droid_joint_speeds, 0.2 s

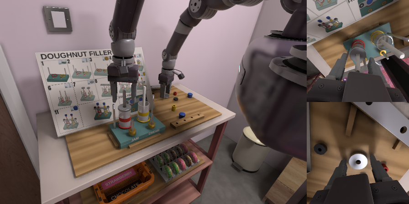R joints 25 84 10 56 0 29 -27, 495 -388 35, 0 0 -100, 4 -100 0, 62. L joints -26 50 34 62 0 33 -34, 482 -14 164, 1 0 -100, -87 -50 0, 57. Torso joints 889. Base. Camera 148 371 438, 42 -76 -49, -85 -52 7

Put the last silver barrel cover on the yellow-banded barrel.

[0.00, 0.12, -0.04, -0.11, 0.00, 0.04, 0.00, 0.34, 0.19, -0.31, 0.07, 0.24, 0.01, 0.00, -0.19, 0.39, 0.000, 0.000, 0.000, 0.00]
